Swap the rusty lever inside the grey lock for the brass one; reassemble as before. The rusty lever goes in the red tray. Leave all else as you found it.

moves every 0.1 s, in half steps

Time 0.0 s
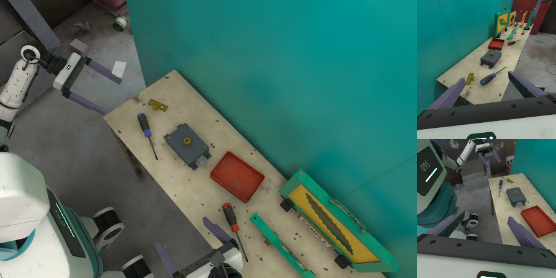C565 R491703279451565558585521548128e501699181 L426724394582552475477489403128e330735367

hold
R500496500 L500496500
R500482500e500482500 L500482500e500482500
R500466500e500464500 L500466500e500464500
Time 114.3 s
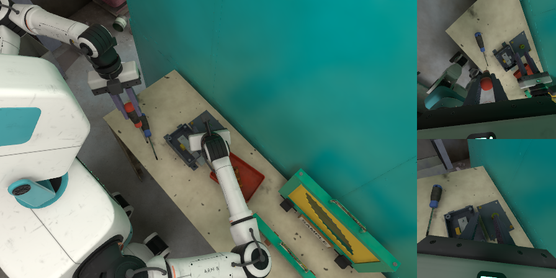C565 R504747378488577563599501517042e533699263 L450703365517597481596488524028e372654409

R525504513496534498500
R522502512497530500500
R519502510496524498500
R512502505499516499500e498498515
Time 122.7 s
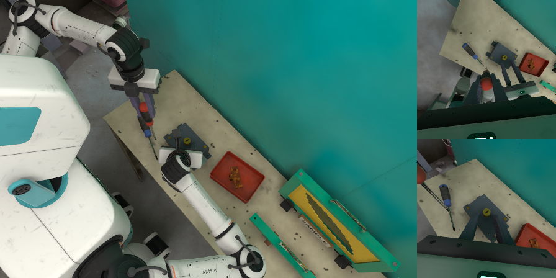C565 R490744358506579562599500490042e531704260 L461705367507599488598491482028e389652408

R494496446 L531504504510532502500
R495500459 L529504506510532502500
R497500473 L529502506510532502500
L531502504510532502500
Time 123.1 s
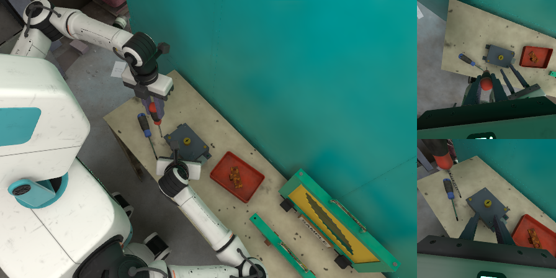C565 R489743350506579561599500490042e532703252 L468705368502600494591495458028e399651406

R500502497 L531504504510532502500
L527508506510528502500
L522512507507524502500
L514518504503516500500
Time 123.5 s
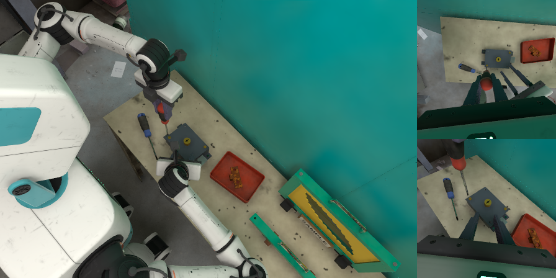C565 R489744350506579561599500490042e532703252 L473708369500600499580500441028e406651403

L508524500503508500500
L503520500
L500512500
L500506500499504499500
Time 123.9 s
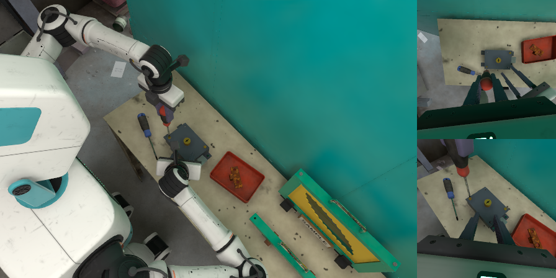C565 R489744350506579561599500490042e532703252 L474711369500600500579500439028e407653403

L500504500499508499500
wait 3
L500500500
L499502499
L499508499501500501500
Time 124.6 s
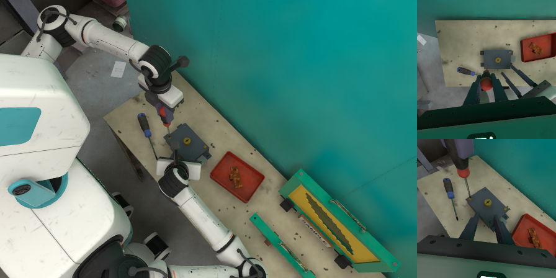C565 R489744350506579561599500490042e532703252 L474712369501600500577499436028e407654403

L500512500501506501500
L500508500500538500500
L501506501500574500500
R500500500 L501506501500590500500
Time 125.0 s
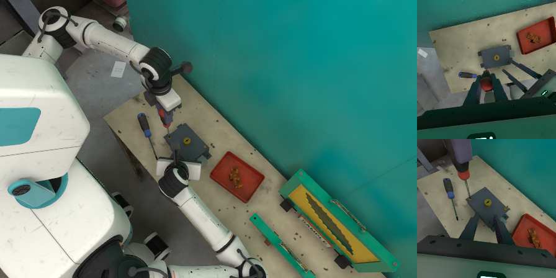C565 R489743350506579561599500490042e532703252 L474713369500600500563500422028e407655403

L500504500500592500500
L500504500500592500500
L500504500500594500500e500502500
L500504500500594500500
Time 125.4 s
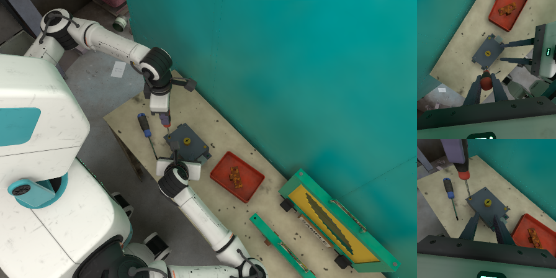C565 R489743350506579561599500490042e532704252 L474713369500600500499500400028e408656403

L500504500500594500500
L500504500500592500500
L500504500500586500500
L500504500500556500500
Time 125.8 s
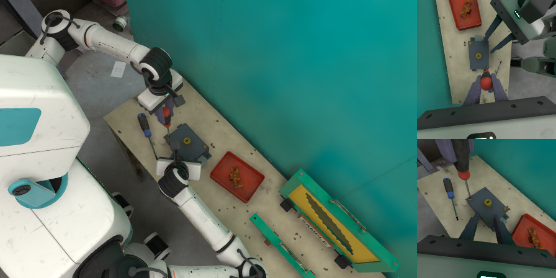C565 R489743350506579561599500490042e532704252 L474713369500600500435500424028e408657403

hold
hold
hold
L500504500500546500500
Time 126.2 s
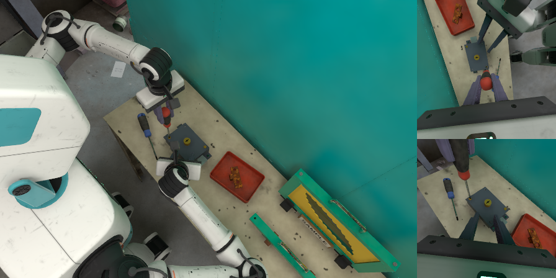C565 R489743350506579561599500490042e532704252 L474713369500600500424500435028e408658403

L500504500500590500500
L500504500500608500500
L500504500500610500500
L500504500500610500500
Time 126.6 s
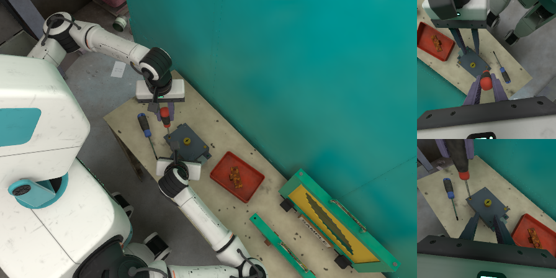C565 R489743350506579561599500490042e532704252 L474713369500600500400500504028e408659403

L500504500500608500500
L500504500500608500500
L500504500500610500500
L500504500500610500500
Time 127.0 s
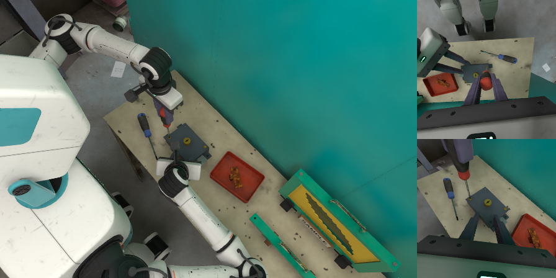C565 R489743350506579561599500490042e532704252 L474713369500600500434500575028e408661403

L500504500500610500500
L500504500501610501500e500498500
L500504500501602501500
L500504500500564500500
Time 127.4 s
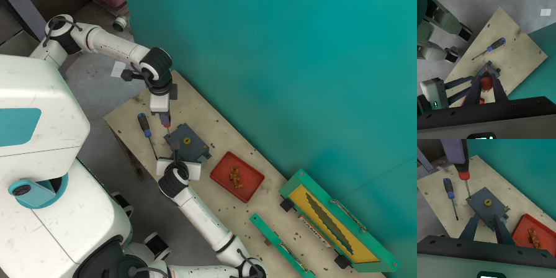C565 R489743350506579561599500490042e532704252 L474713369500600500508500600028e409661403

L500504500500524500500
hold
hold
L500500500500492500500
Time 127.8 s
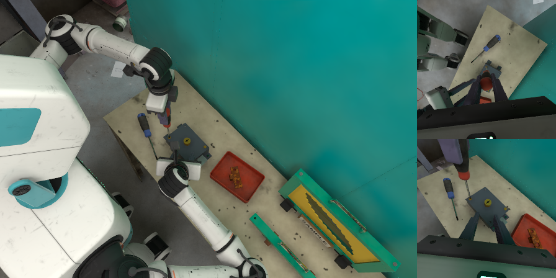C565 R489743350506579561599500490042e532704252 L474714369500600500519500598028e409661403

L500496500500478500500
L500494500500444500500
L500496500500410500500
L500500500500396500500
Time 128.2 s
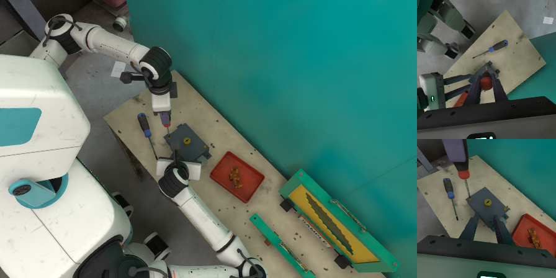C565 R489743350506579561599500490042e532704252 L474713369500600500488500599028e409661403

L500500500500392500500
L500500500500392500500
L500500500500392500500
L500500500500392500500
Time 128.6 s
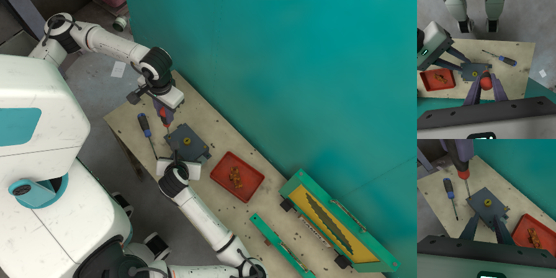C565 R489743350506579561599500490042e532704252 L474713369500600500414500551028e409660403

L500498500499392499500
L500498500499392499500
L500500500500392500500e497486500
L501500499500392500500
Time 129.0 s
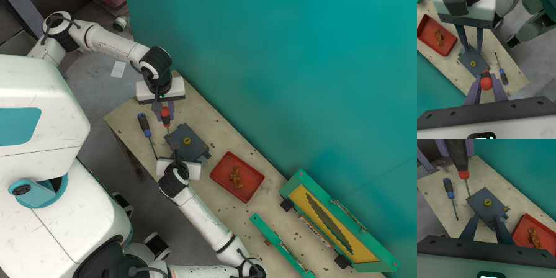C565 R489743350506579561599500490042e532704252 L474713369500600500404500473028e408658403

L501500499500392500500
L500500500500392500500
L499500501500392500500
L500500500500392500500
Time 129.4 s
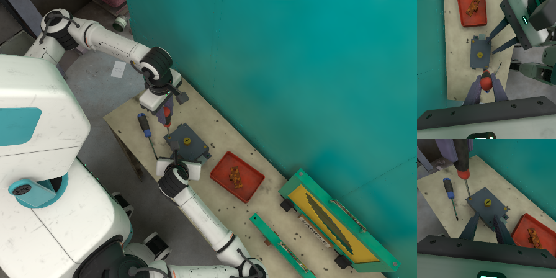C565 R489743350506579561599500490042e532704252 L474713369500600500454500411028e408656403

L500500500500392500500
L500498500500392500500
L499500501500392500500
L500500500500392500500
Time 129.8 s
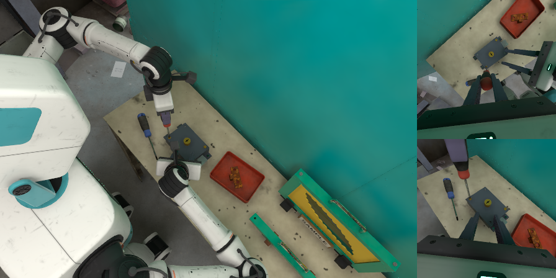C565 R489743350506579561599500490042e532704252 L474713369500600500533500406028e407655403

L500500500500392500500
L500498500501392499500e496480498
L500500500500392500500
L500500500500392500500
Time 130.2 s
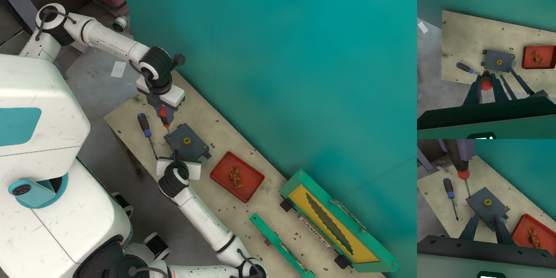C565 R489743350506579561599500490042e532703252 L474713369500600500592500460028e407652403

L500500500500398500500
L500504500500436500500
L500508500500486500500
L500506500500542500500
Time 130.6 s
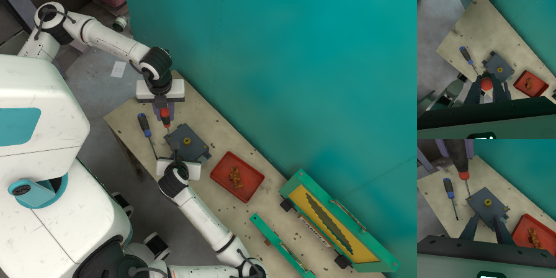C565 R489743350506579561599500490042e532703252 L474713369500600500600500505028e407651403

L500506500500588500500
L500506500500608500500
L500504500500612500500
L500504500500612500500
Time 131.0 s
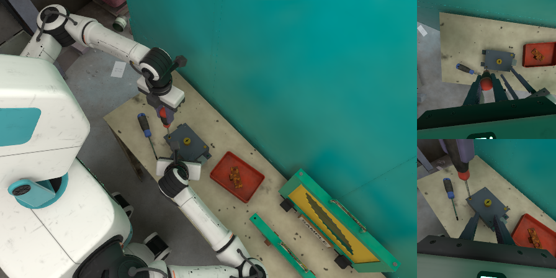C565 R489743350506579561599500490042e532704252 L474714369500600500585500447028e407653403

L500504500500612500500
L500504500500612500500
L500504500500612500500
L500504500500612500500
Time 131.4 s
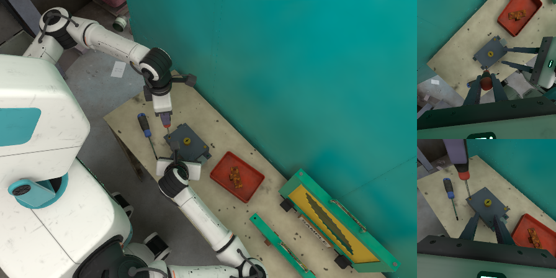C565 R489743350506579561599500490042e532704252 L474714369500600500507500400028e408656403

L500504500500612500500
L500504500500612500500e499504501
L500504500500612500500
L500504500500612500500
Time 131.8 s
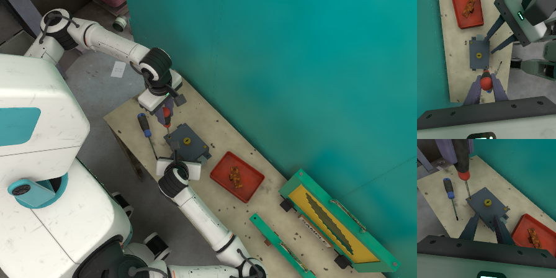C565 R489743350506579561599500490042e532703252 L474714369500600500431500427028e408657403

L500504500500612500500
L500504500500612500500
L500504500500610500500
L500504500500610500500
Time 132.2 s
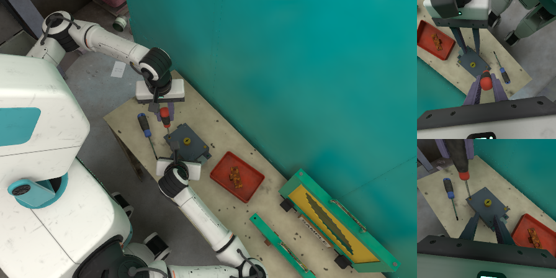C565 R489743350506579561599500490042e532703252 L474714369500600500400500501028e408659403

L500504500501612501500
L500504500501612501500
L500504500500612500500
L500504500500612500500
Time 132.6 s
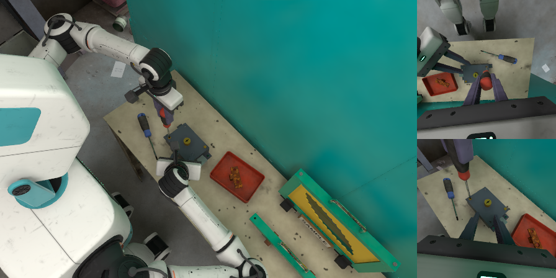C565 R489743350506579561599500490042e532703252 L474714369500600500433500574028e408660403

L500504500500612500500
L500504500500612500500
L500504500500604500500
L500504500500566500500
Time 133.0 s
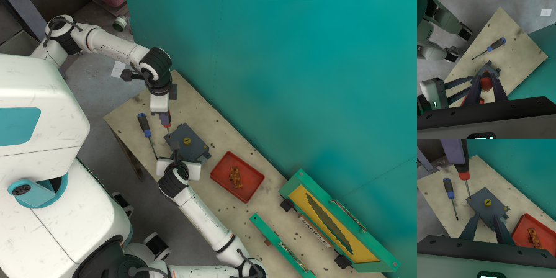C565 R489743350506579561599500490042e532703252 L474714369500600500508500600028e408662403

hold
L500504500501506501500
hold
L500504500
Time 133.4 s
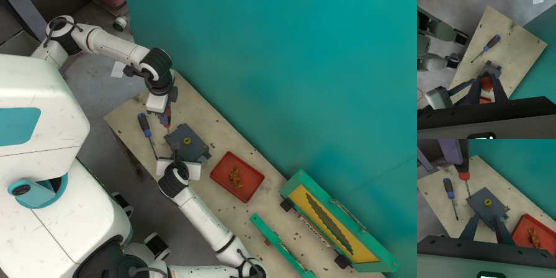C565 R489743350506579561599500490042e532703252 L474714369500600500519500598028e409662403

L500504500500498500500
L500500500500492500500
L500496500500480500500
L500494500500446500500e501490499
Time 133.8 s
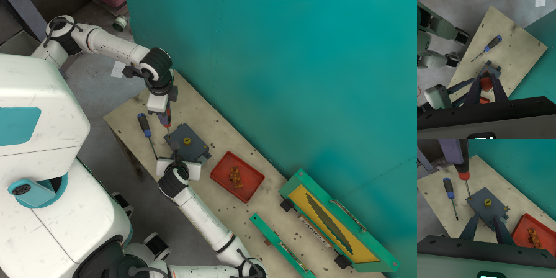C565 R489744350506579561599500490042e532703252 L474713369500600500511500599028e409662403

L500496500500410500500
L500500500500396500500
L500500500500392500500
L500500500500392500500
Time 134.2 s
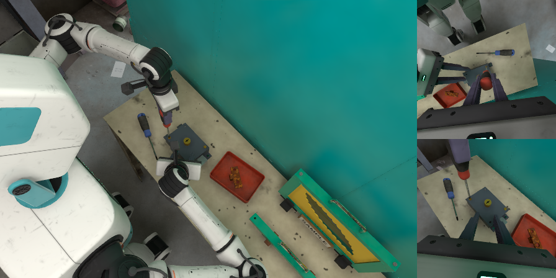C565 R489743350506579561599500490042e532703252 L474713369500600500441500581028e409660403

L500500500500392500500e497486500
L500500500500392500500
L500498500499392499500
L501498501499392499500
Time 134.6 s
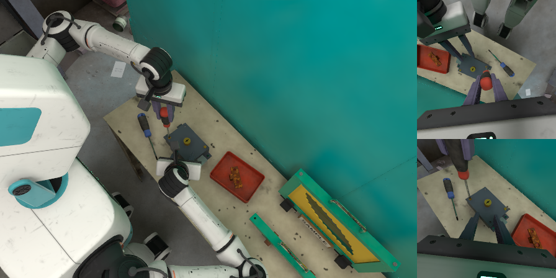C565 R489743350506579561599500490042e532704252 L474713369500600500401500513028e408658403

L500500500500392500500
L500500500500392500500
L500500500500392500500
L500500500500392500500
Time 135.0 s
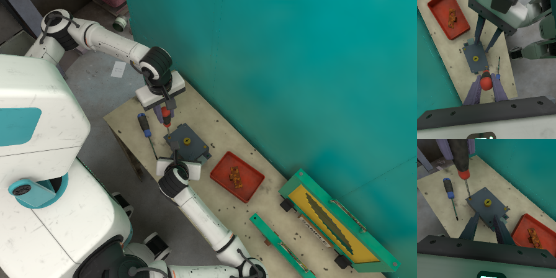C565 R489743350506579561599500490042e532703252 L474713369500600500423500437028e408657403

L500500500500392500500
L500500500500392500500
L500500500500392500500
L500500500500392500500e499486499
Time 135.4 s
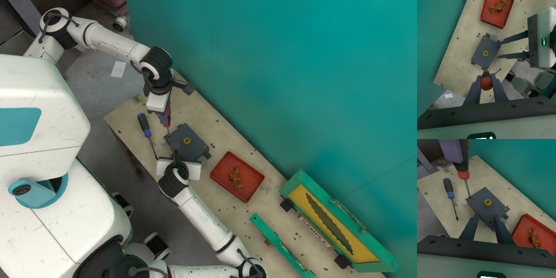C565 R489743350506579561599500490042e532704252 L474713369500600500483500401028e408655403

L500500500500392500500
L500498500500392500500
L500498500500392500500
L500500500500392500500
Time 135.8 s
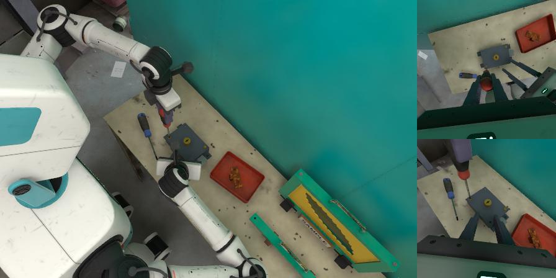C565 R489743350506579561599500490042e532703252 L474713369500600500568500427028e407653403

L500500500500392500500
L500500500500392500500
L500500500501398501500
L499504501501436501500
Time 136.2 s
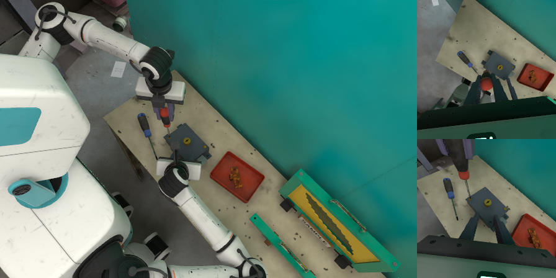C565 R489743350506579561599500490042e532703252 L474713369500600500600500498028e407651403

L500508500500486500500
L500506500500542500500e499502501
L500506500500588500500
L500504500500608500500
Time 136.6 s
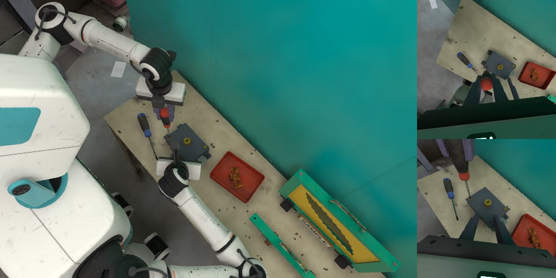C565 R489743350506579561599500490042e532703252 L474714369500600500597500474028e407651403

L500504500500610500500
L500504500500610500500
L500504500500612500500
L500504500500612500500
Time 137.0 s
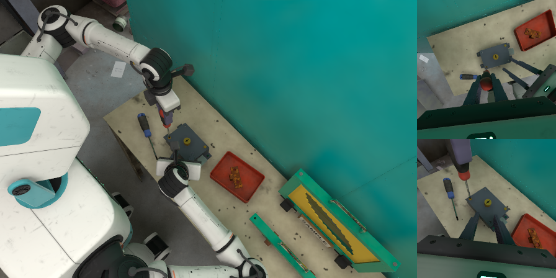C565 R489743350506579561599500490042e532703252 L474714369500600500556500417028e407654403

L500504500500612500500
L500504500500612500500
L500504500500612500500
L500504500500612500500
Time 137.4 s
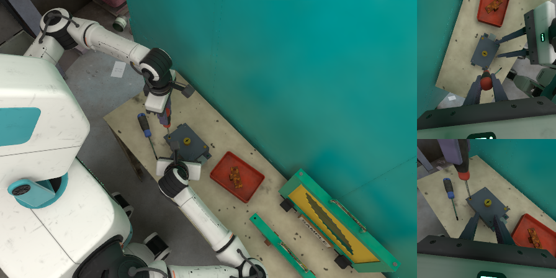C565 R489743350506579561599500490042e532703252 L474714369500600500476500403028e408656403

L500504500500612500500e500502500
L500504500500612500500
L500504500500612500500
L500504500500612500500
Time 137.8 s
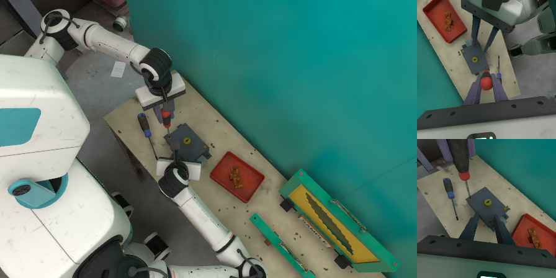C565 R489743350506579561599500490042e532704252 L474714369500600500408500461028e408657403

L500504500500610500500
L500504500500610500500
L500504500500612500500
L500504500500612500500
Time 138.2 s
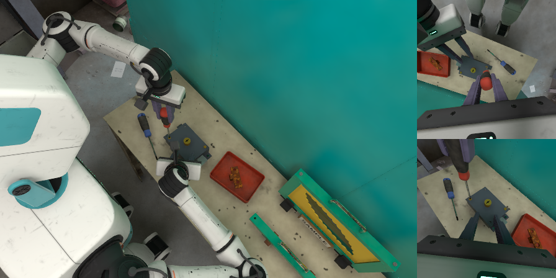C565 R489743350506579561599500490042e532703252 L474714369500600500409500542028e408659403

L500504500500612500500
L500504500501612501500
L500504500501612501500
L500504500500612500500
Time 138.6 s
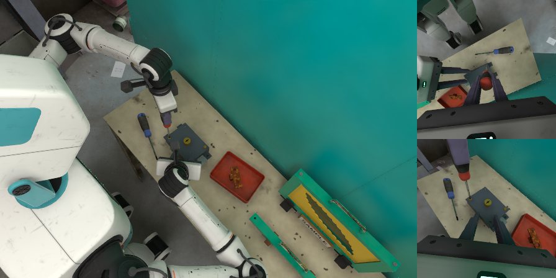C565 R489743350506579561599500490042e532703252 L474714369500600500470500595028e408661403

L500504500500604500500
L500504500500566500500
hold
hold
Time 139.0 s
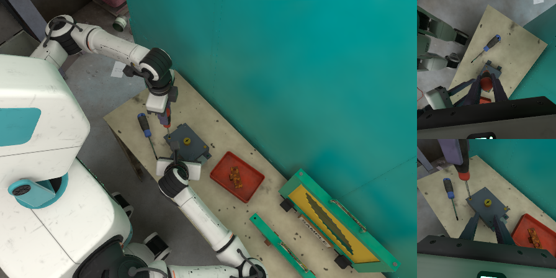C565 R489743350506579561599500490042e532704252 L474714369500600500518500598028e409662403

L500504500500502500500
hold
hold
L500500500500492500500
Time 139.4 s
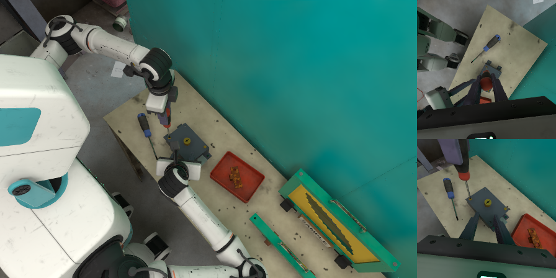C565 R489743350506579561599500490042e532704252 L474714369500600500519500598028e409662403

L500496500500478500500
L500494500500444500500e501490499
L500496500500412500500
L500500500500396500500
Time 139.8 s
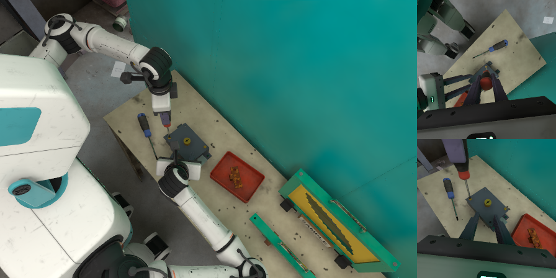C565 R489743350506579561599500490042e532703252 L474713369500600500479500598028e408660403

L500500500500392500500
L500498500500392500500
L501498499500392500500e496490501
L501500499500392500500
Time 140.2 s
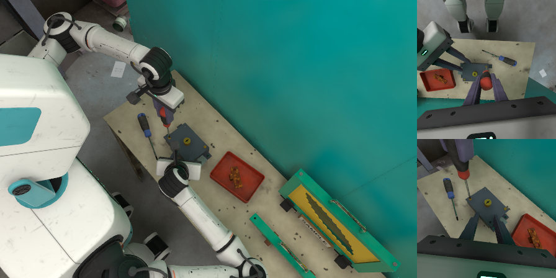C565 R489743350506579561599500490042e532703252 L474713369500600500414500552028e408659403

L500500500500392500500
L500500500499392499500
L500500500499392499500
L500500500500392500500
